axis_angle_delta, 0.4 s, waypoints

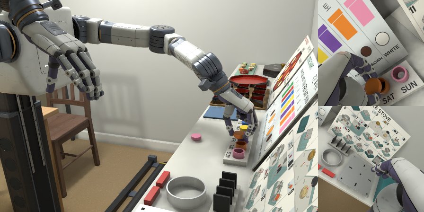R 461 -334 301, 0 0 -100, 100 0 0, 96, tips 15 -12 123, 21 106 124, 4 106 125, -13 107 122, -28 104 102. L 736 60 68, -1 0 -100, -100 0 1, 26, tips 15 -27 124, 25 -67 125, 6 -70 125, -10 -41 57, -22 -41 52. Base. Camera 848 -796 459, -38 87 -33, 92 38 -5

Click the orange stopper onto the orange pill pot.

right position: 0.0 0.1 0.0
left position: 0.6 -0.4 -0.3; rotation: -0.10 -0.99 0.12 0.5; gripper: 1.1; thumb: 0.4 -3.7 -1.6; index: -0.3 1.7 -0.6; middle: -0.1 1.9 -0.8; ring: -0.1 -0.1 -0.1; little: 0.0 -0.1 -0.1
base: 0.0 0.0 0.0
